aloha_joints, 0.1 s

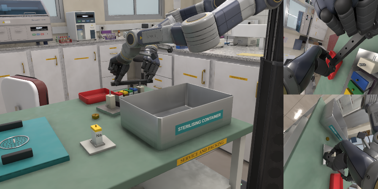R joints 37 75 -106 92 101 -35 -73, 469 -2 82, 37 16 -91, -30 95 5, 9, tips 15 29 124, 16 62 125, 7 44 63, -10 42 57, -22 41 51. L joints 30 68 -92 76 67 -38 -32, 607 39 84, 40 8 -91, -30 95 -4, 9, tips 15 -30 124, 16 -63 125, 6 -44 63, -10 -41 57, -22 -42 52. Torso joints 675. Base. Camera 464 1079 347, 3 -95 -30, -100 -2 -3
[0.525, 1.194, -1.604, 1.321, 1.177, -0.656, -0.559, 0.09, 0.015, -0.030, 0.124, 0.016, -0.063, 0.125, 0.006, -0.044, 0.063, -0.010, -0.041, 0.057, -0.022, -0.042, 0.052, 0.642, 1.312, -1.843, 1.600, 1.766, -0.609, -1.269, 0.10, 0.015, 0.029, 0.124, 0.016, 0.062, 0.125, 0.007, 0.044, 0.063, -0.010, 0.042, 0.057, -0.022, 0.041, 0.051, 0.675, 0.000, 0.000, 0.000]

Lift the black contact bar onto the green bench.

[0.378, 1.140, -1.566, 1.161, 1.400, -0.632, -0.915, 0.00, 0.016, -0.045, 0.119, 0.018, -0.048, 0.120, 0.006, -0.045, 0.062, -0.011, -0.042, 0.056, -0.021, -0.041, 0.051, 0.721, 1.338, -2.004, 1.705, 1.469, -0.403, -0.878, 0.00, 0.017, 0.046, 0.119, 0.018, 0.046, 0.119, 0.007, 0.045, 0.063, -0.011, 0.042, 0.056, -0.021, 0.041, 0.052, 0.675, 0.000, 0.000, 0.000]
